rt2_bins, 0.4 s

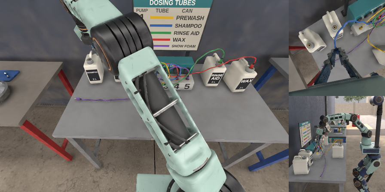R 614 370 1061, 32 -8 -94, -24 -97 0, 14. Base. Camera -2 138 1450, 66 2 -75, 3 -100 0

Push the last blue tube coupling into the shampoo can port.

0 136 145 135 123 104 183 255 128 128 128
